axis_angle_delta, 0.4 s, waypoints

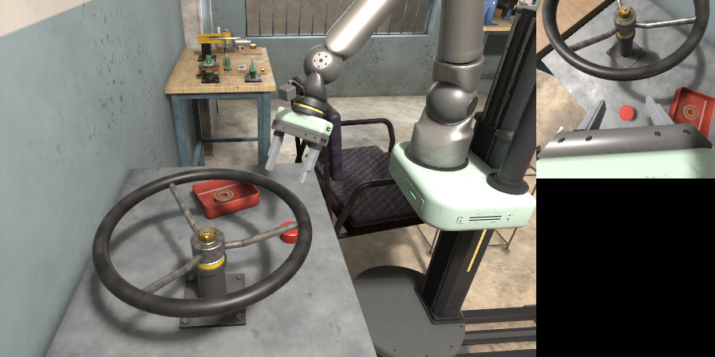R 478 208 191, 34 37 -86, 76 -65 2, 72. Base. Camera 566 852 589, -6 -84 -54, -100 8 0

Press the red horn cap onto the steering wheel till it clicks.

position: -1.6 -1.6 -12.5; rotation: 0.57 -0.40 -0.72 13.1
base: 0.0 0.0 0.0
